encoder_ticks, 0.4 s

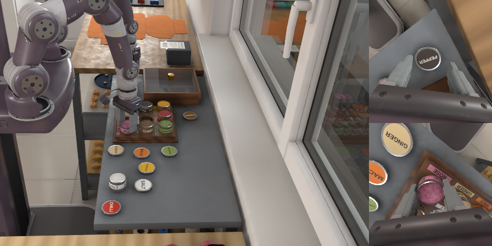R joints -28 20 38 106 1 17 -17, 339 -38 47, -1 0 -100, -70 71 1, 48. L joints 35 27 32 104 0 16 -80, 338 381 35, 0 0 -100, 70 71 0, 70. Torso joints 691. Base. Camera 376 -1296 893, 11 83 -55, 99 -9 6
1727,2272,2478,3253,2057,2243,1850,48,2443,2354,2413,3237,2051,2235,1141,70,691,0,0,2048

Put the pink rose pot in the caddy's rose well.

1727,2273,2479,3252,2056,2241,1851,68,2443,2354,2412,3237,2051,2235,1141,70,691,0,0,2048
